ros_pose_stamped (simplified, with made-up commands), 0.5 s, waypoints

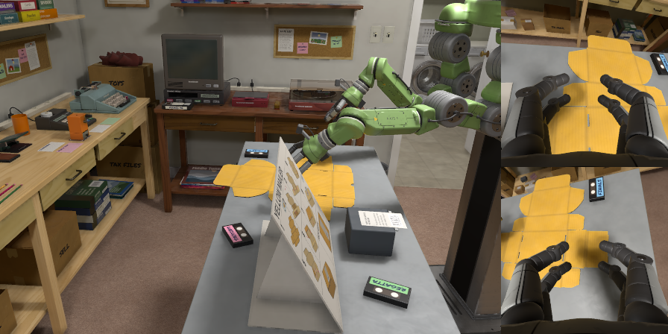R 549 -91 1043, 63 5 -78, -15 -97 -19, 44, tips 18 -30 146, 18 30 146, -18 30 146, -18 -30 146. L 763 215 990, 67 -33 -66, -28 -94 18, 45, tips 18 31 146, 18 -31 146, -18 -31 146, -18 31 146. Base. Camera 961 1432 1522, -6 -91 -40, -100 6 1
right_pose: {position: {x: 0.5490, y: -0.0911, z: 1.0428}, orientation: {x: -0.937, y: 0.105, z: -0.328, w: 0.066}}
right_gripper: {position: 0.0443}
right_thumb: {thumb_x: 0.0184, thumb_y: -0.0303, thumb_z: 0.1465}
right_index: {index_x: 0.0184, index_y: 0.0300, index_z: 0.1462}
right_middle: {middle_x: -0.0184, middle_y: 0.0300, middle_z: 0.1462}
right_ring: {ring_x: -0.0184, ring_y: -0.0300, ring_z: 0.1462}
left_pose: {position: {x: 0.7635, y: 0.2147, z: 0.9901}, orientation: {x: 0.907, y: -0.097, z: 0.386, w: 0.138}}
left_gripper: {position: 0.0453}
left_thumb: {thumb_x: 0.0184, thumb_y: 0.0307, thumb_z: 0.1463}
left_index: {index_x: 0.0184, index_y: -0.0306, index_z: 0.1462}
left_middle: {middle_x: -0.0184, middle_y: -0.0306, middle_z: 0.1462}
left_ring: {ring_x: -0.0184, ring_y: 0.0306, ring_z: 0.1462}
base: {forward: 0.0000, left: 0.0000, turn_left: 0.000}

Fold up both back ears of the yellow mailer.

right_pose: {position: {x: 0.5465, y: -0.0221, z: 0.9561}, orientation: {x: -0.942, y: 0.131, z: -0.306, w: 0.032}}
right_thumb: {thumb_x: 0.0184, thumb_y: -0.0301, thumb_z: 0.1462}
right_index: {index_x: 0.0184, index_y: 0.0293, index_z: 0.1464}
right_middle: {middle_x: -0.0184, middle_y: 0.0306, middle_z: 0.1470}
right_ring: {ring_x: -0.0184, ring_y: -0.0306, ring_z: 0.1470}
left_pose: {position: {x: 0.7766, y: 0.2317, z: 0.9420}, orientation: {x: 0.946, y: -0.097, z: 0.291, w: 0.103}}
left_gripper: {position: 0.0455}
left_thumb: {thumb_x: 0.0184, thumb_y: 0.0304, thumb_z: 0.1461}
left_index: {index_x: 0.0184, index_y: -0.0305, index_z: 0.1469}
left_middle: {middle_x: -0.0184, middle_y: -0.0305, middle_z: 0.1469}
left_ring: {ring_x: -0.0184, ring_y: 0.0305, ring_z: 0.1469}
base: {forward: 0.0003, left: -0.0003, turn_left: 0.001}
